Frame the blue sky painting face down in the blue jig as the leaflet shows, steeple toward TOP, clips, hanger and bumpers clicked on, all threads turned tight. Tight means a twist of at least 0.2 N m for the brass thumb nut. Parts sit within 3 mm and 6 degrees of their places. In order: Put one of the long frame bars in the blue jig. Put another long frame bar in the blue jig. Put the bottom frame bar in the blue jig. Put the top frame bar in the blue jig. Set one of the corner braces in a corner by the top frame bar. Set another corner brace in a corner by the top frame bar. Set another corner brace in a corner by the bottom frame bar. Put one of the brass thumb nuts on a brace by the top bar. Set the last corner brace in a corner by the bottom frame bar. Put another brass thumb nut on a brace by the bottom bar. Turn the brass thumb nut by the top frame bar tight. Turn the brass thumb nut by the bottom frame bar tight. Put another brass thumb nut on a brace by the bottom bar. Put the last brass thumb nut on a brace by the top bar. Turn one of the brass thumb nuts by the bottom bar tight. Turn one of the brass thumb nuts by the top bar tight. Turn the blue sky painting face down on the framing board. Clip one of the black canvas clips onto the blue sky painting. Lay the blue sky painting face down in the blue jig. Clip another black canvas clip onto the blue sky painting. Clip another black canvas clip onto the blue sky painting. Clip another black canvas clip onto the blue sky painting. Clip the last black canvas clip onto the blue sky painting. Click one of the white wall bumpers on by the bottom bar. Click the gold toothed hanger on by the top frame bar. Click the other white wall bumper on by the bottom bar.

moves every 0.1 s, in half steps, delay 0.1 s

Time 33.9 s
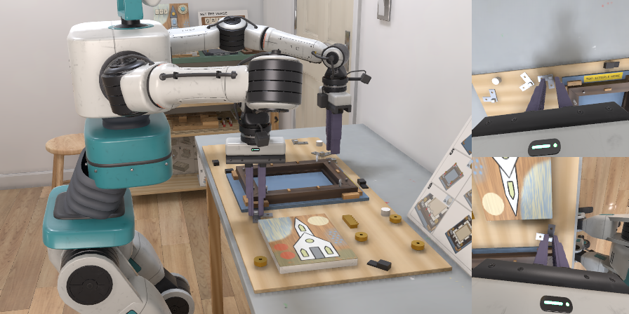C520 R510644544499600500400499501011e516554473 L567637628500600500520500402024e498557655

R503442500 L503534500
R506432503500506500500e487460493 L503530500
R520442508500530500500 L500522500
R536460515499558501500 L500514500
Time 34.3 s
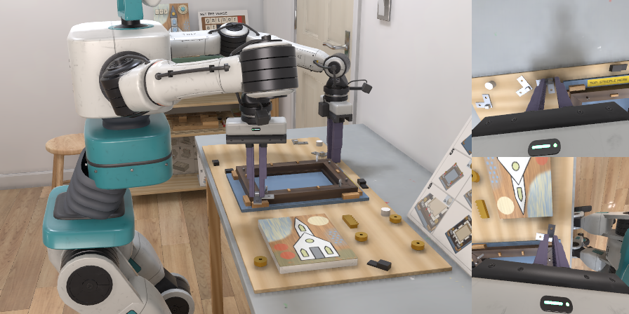C520 R511631545500600501400500506011e514548471 L568644629500600500520500402024e499561654

R551480522499578501500 L500508500
R561494523500590500500
R565500524501594499500e513490530
R565500527501594499500
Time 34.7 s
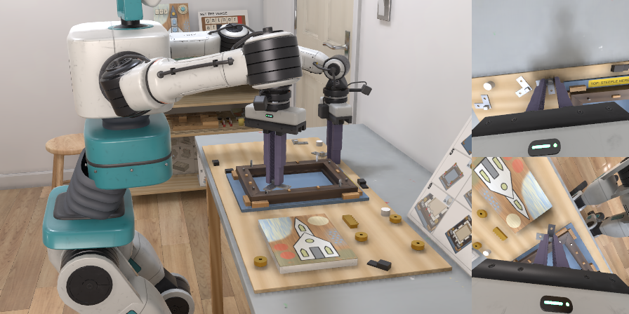C520 R523627549499600500422499562011e516545475 L568645629500600500520500402024e499562653

R565500527499594499500
R564502526499594499500
R565500524501594499500
R565500524501594499500e512492537
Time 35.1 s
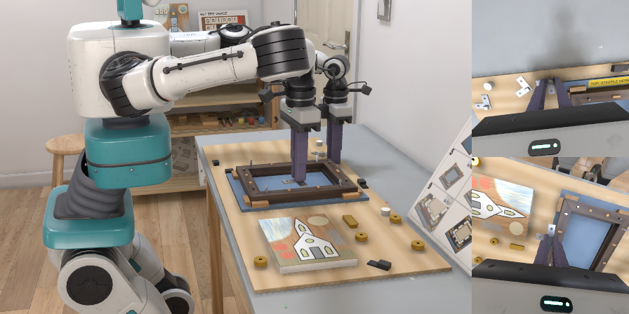C520 R537627555499600500482500598011e520544483 L568645629500600500520500402024e499562653

R564500526499594499500
R564500526499594499500
R564500526501594499500
R565500524501594499500
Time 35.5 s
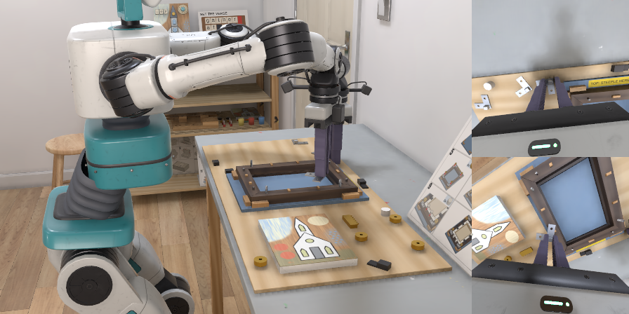C520 R551627560500600500551500586011e523543492 L568645629500600500520500402024e499562653

R567502526499592499500
R568504527499586499500
R553504520500572497500
R531506511501554499500
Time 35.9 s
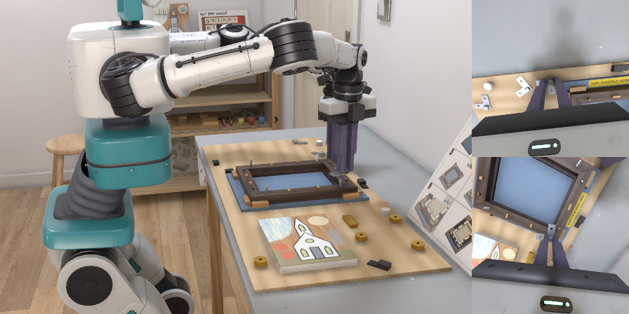C520 R565628566500600500594500535011e525544503 L568645629500600500520500402024e499562653

R514510505501530499500
R504512501
hold
R500502500500500500500
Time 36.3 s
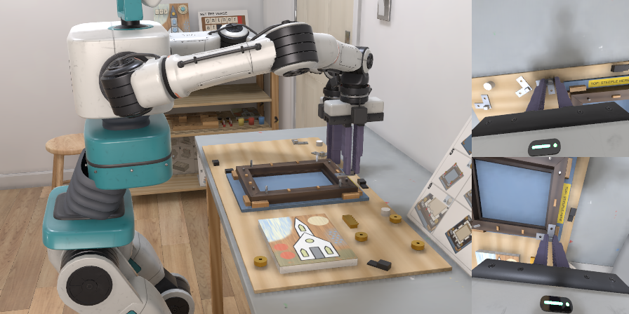C520 R568630567501600500599499517011e526546507 L568645629500600500520500402024e499562653

hold
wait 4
R503504497 L500504500
R504506496500498500500 L500500500
R503508497 L500498500
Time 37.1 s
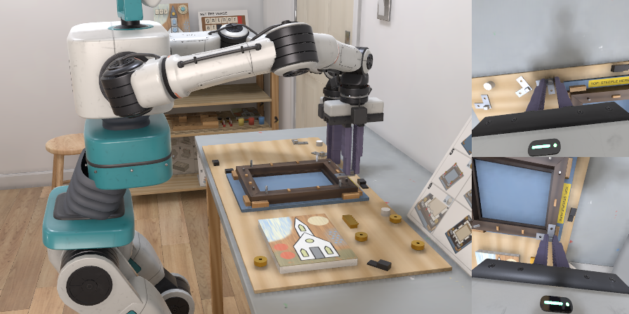C520 R568630567501600500599499517011e526546506 L568645629500600500520500402024e499562653

R500508500 L500496500
R500510500
R500512500
R500514500
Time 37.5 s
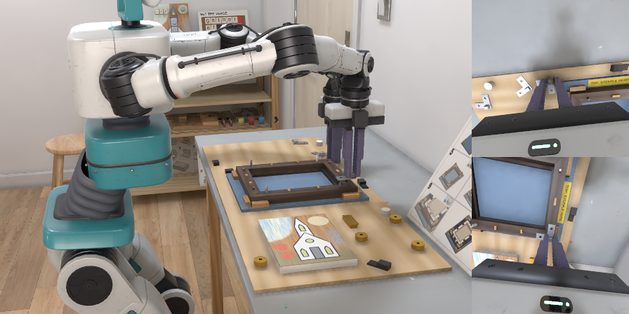C520 R568632566501600500598499518011e526547506 L568644629500600500520500402024e499562654

R500520500
R500524500
R499526499
R499528499 L503502500
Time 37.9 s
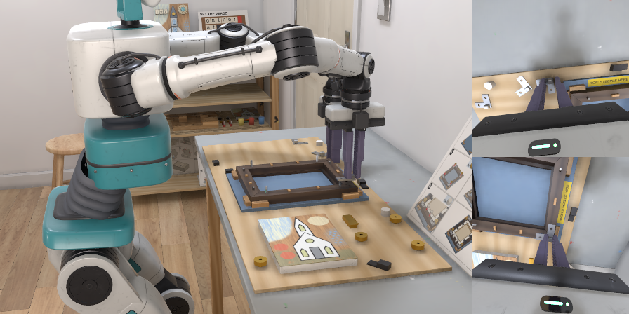C520 R569632567500600500598500518011e527547507 L568644628500600500520500402024e499561654

R499532499 L503502500501500501476
hold
hold
hold
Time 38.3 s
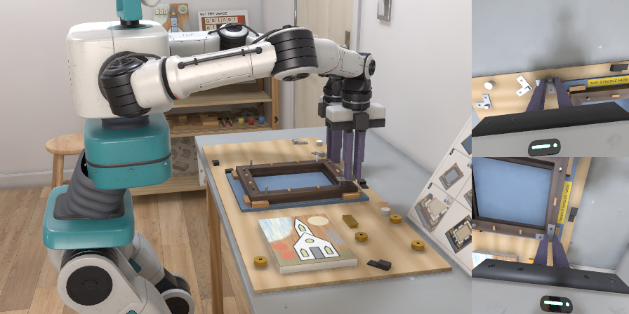C520 R569633567499600500598501518011e527548507 L568644628500600500520500402024e499562653

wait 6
L503504500
hold
hold
R499518499 L503486500
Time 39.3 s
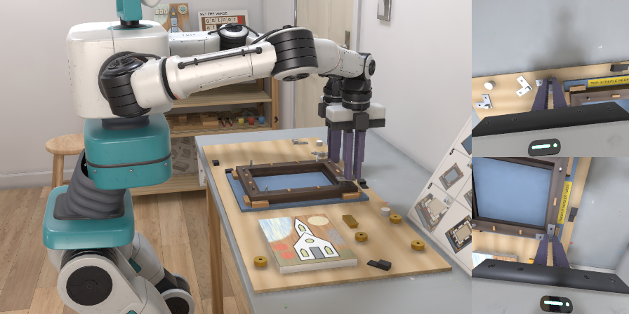C520 R569633567500600500598500518011e527548507 L568644629500600500520500402011e499562653

R499508499e499490499 L503466500
R500506497500496497500 L501444499
R500506497 L499436496500496500500
R501510496500496500500 L496446490500470500500
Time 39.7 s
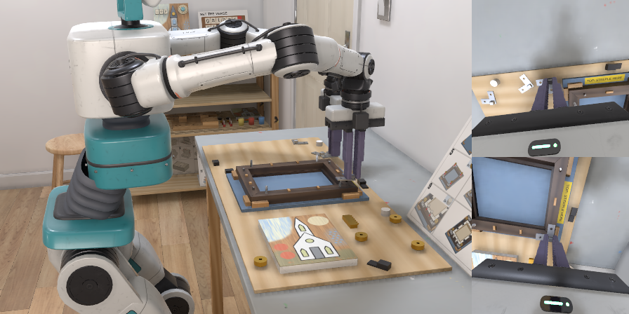C520 R569632567500600500598500519011e526546507 L568637628500600500520500402011e498558654

R501514496 L493462482499440501500e497470497
L490476470499420501500e497468492
L485488461500410500500e498476493
R501514496 L482496458501406501500
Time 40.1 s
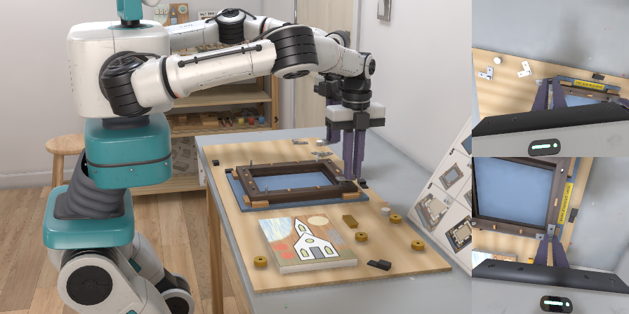C520 R568632567499600501598500520011e527547507 L566628625500600499556500417011e498551653

L482500458499406501500
L484504456499406501500
L484506459500410500500
L490506473500426500500
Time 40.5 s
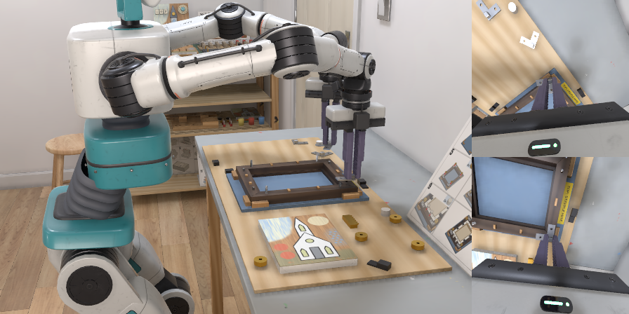C520 R569632567499600501598500520011e527547507 L562627615500600499596500474011e498547651

L496506487499444501500
L500510494499468501500
L500512497
L500508500
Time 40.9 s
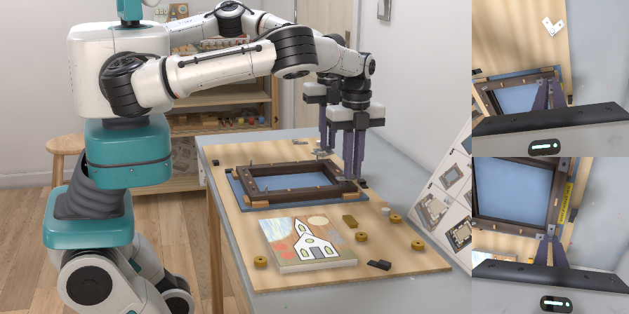C520 R569632567499600501598500520011e527547507 L560629611500600499599500516011e498546650

L501504501
hold
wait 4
R500510497 L501502501
R501506496 L503504503
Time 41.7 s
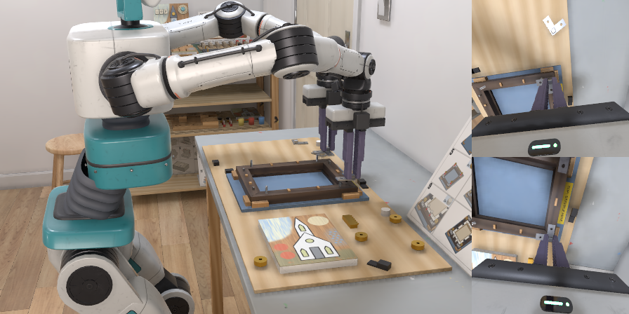C520 R569632567499600501598500520011e527547507 L560630611500600499599500516011e498547650

R500504494 L501506504
R500504494499498499500 L501508501
R501506496 L500510500
R503506497 L500514500
